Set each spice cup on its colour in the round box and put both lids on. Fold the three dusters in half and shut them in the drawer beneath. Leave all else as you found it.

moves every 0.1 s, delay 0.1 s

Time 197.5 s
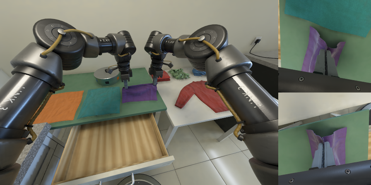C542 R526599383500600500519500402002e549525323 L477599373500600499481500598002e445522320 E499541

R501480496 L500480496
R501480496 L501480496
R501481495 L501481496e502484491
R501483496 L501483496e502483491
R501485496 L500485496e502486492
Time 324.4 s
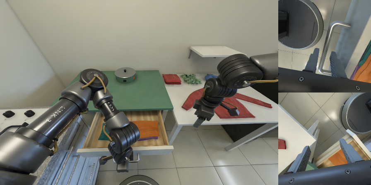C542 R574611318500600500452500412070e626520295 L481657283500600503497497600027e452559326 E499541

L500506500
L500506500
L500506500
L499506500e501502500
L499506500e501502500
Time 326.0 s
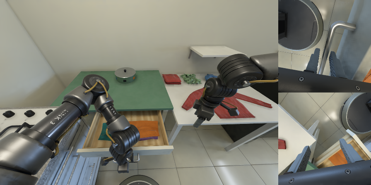C542 R574611318500600500452500412070e626520295 L481664283500600503498497600024e451565326 E499541

L500500500500500500497
hold
L500500500500500500497
hold
L500499500500500500497
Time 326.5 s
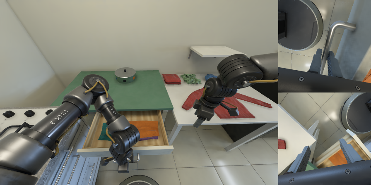C542 R574611318500600500452500412070e626520295 L481664283500600503498497600015e451565326 E499541

hold
L500500499500500500497
hold
L499500498500500500497
hold
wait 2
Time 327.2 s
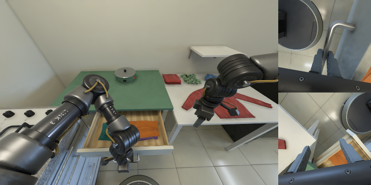C542 R574612317500600500452500412070e626520295 L480664284500600504497496600012e451565326 E499541

L499500501
L499500505501500500500
L499500510502500500500
L499500517504500501500
L499500523505500501500
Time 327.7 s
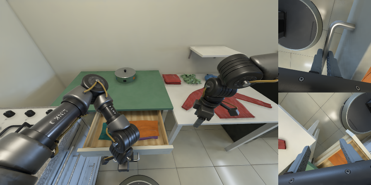C541 R574611318500600500452500412070e626520296 L481664286500600505497495600012e450565327 E499541

L499500526505501500500
L499500526505501500500
L499500525506500500500
L499500526507500500500
L499500527507500500500
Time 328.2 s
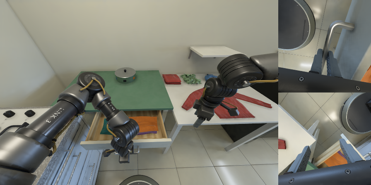C542 R574611318500600500452500412070e626520296 L480664296500599512498488599012e447563327 E499541

L499501527507500500500
L499501527507500500500
L499501527507501501500
L499500527507501501500
L499500527508500500500e501494500
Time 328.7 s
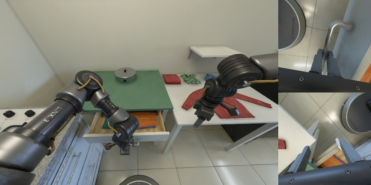C542 R574611318500600500452500412070e626520296 L480663307499598522498478598012e445561328 E499541

L499500526508500500500
L499500526508501500500
L499500527508501500500
L499500528508501500500
L499500527508500500500
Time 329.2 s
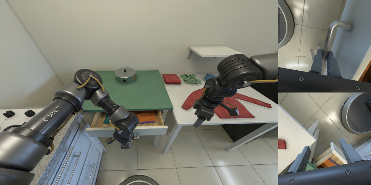C542 R574611318500600500452500412070e626520296 L480664317499595532498468595012e445560328 E499541

L499500526509500501500
L499500526509501501500
L499500527508501500500
L499500527508501500500
L499500527508501500500
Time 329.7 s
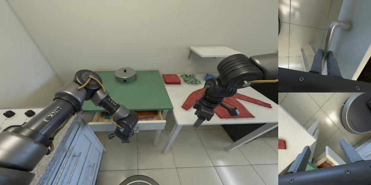C542 R574611318500600500452500412070e626520296 L480664328499590543498457590012e444561328 E499541

L499500526507500500500
L499499526507500500500
L499499526506500501500e490508501
L499499526506500501500
L499499526506501500500
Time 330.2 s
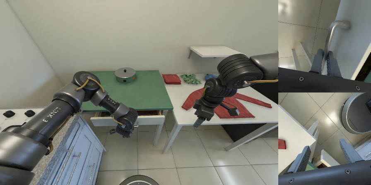C542 R574611318500600500452500412070e626520296 L479663338498586551498449586012e442562328 E499541

L499499524505501500500
L499499521504500500500
L499499517504500500500
L499499514e494505499
Le494506499
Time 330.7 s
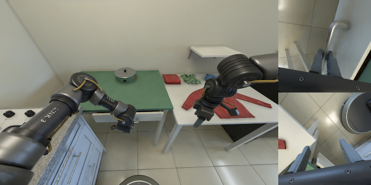C542 R574611318500600500452500412070e626520296 L479663346499583556498444583012e438564328 E499541

hold
L500500506
hold
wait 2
L500500507
L500500508
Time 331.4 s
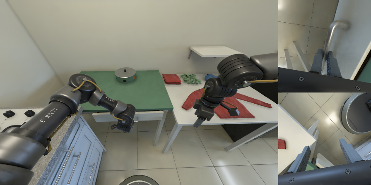C542 R574611318500600500452500412070e626520296 L479663347499583556498444583012e437565328 E499541

L500500509
L500500509
L499500510
L499500509
L499500509
